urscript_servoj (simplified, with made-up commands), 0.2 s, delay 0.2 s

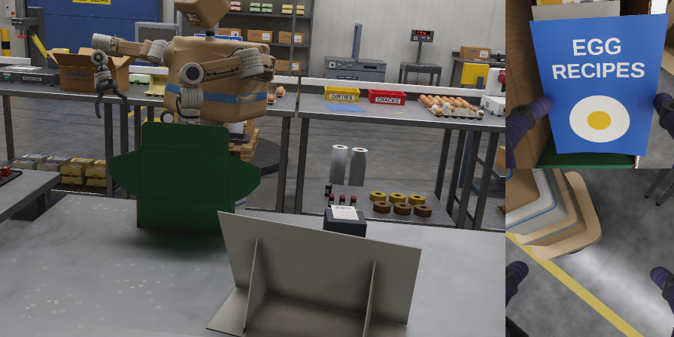R joints 121 92 -108 136 -82 23 162, 224 -360 207, 0 38 -93, 91 -38 -15, 113, tips 0 -65 146, 0 65 146. L joints 103 31 -114 67 -76 15 161, 487 345 165, 3 2 -100, -82 -57 -3, 92, tips 0 66 145, 0 -42 147. Torso joints 545. Base. Camera 1665 1477 693, -77 -57 -30, -61 79 6
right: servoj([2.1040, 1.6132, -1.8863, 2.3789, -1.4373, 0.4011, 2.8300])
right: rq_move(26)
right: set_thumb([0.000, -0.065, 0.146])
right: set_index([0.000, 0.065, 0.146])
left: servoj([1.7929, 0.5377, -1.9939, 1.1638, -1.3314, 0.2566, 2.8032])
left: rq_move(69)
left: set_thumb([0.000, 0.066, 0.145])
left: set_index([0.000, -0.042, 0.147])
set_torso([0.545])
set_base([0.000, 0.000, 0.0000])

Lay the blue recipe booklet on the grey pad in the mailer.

right: set_index([0.000, 0.065, 0.147])
left: servoj([1.6971, 0.4810, -2.0339, 0.9930, -1.2635, 0.2768, 2.7244])
left: rq_move(99)
left: set_thumb([0.000, 0.057, 0.147])
left: set_index([0.000, -0.030, 0.145])
set_base([0.000, 0.000, 0.0003])
